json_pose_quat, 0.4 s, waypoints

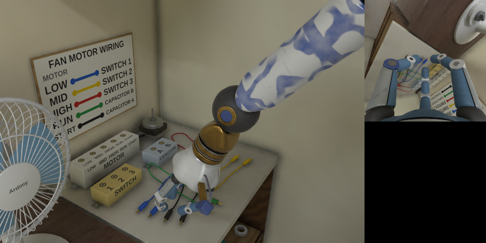R 505 -82 151, 44 -7 -90, 89 -13 44, 25, tips 0 -21 146, 18 11 147, -18 10 146. Base. Camera 357 402 586, 23 -86 -45, -97 -26 0
{"arm": {"position": [0.505, -0.082, 0.151], "rotation": [0.176, 0.736, 0.637, 0.145], "gripper": 0.025, "thumb": [0.000, -0.021, 0.146], "index": [0.018, 0.011, 0.147], "middle": [-0.018, 0.010, 0.146]}, "base": [0.000, 0.000, 0.000]}

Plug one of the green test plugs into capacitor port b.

{"arm": {"position": [0.506, -0.083, 0.151], "rotation": [0.175, 0.737, 0.637, 0.145], "gripper": 0.026, "thumb": [0.000, -0.021, 0.147], "middle": [-0.018, 0.011, 0.147]}, "base": [0.065, -0.034, -0.168]}
